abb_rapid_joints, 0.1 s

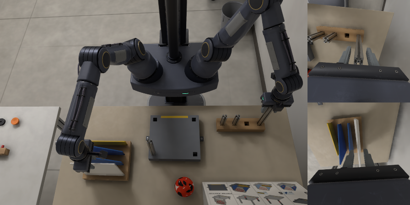R joints -5 42 -18 53 -8 83 82, 594 -315 1109, 0 0 -100, 100 0 0, 27. L joints 14 6 -19 111 -18 54 -23, 329 424 1033, 0 0 -100, 0 100 0, 43. Torso joints 574. Base. Camera 821 32 2072, -45 -10 -89, -4 99 -9
T_ROB_R: MoveAbsJ [-4.6,41.7,-18.0,53.0,-8.2,83.5,81.9], vmax, fine, tool0;
T_ROB_R: g_MoveTo 26.9;
T_ROB_L: MoveAbsJ [14.1,5.6,-18.8,110.6,-18.3,54.3,-23.1], vmax, fine, tool0;
T_ROB_L: g_MoveTo 42.8;
Set_torso [573.6];
Set_base [0.0,0.0,0.0];

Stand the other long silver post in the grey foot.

T_ROB_L: MoveAbsJ [14.0,5.7,-18.7,110.5,-18.3,54.4,-23.0], vmax, fine, tool0;
T_ROB_L: g_MoveTo 8.8;
Set_base [-0.1,-0.1,0.0];
